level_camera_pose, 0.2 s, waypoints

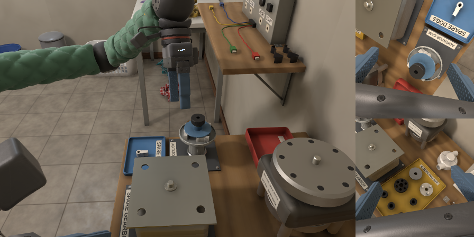R -39 248 108, 57 64 51, 81 -34 -48, 110. L -2 328 498, 5 90 -43, -20 43 88, 110. Camera 502, -1 61 79, 100 2 0
R490562277557564551581466452110 L500582374505590457480543588110

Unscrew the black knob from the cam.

L501582371503592462492538592110
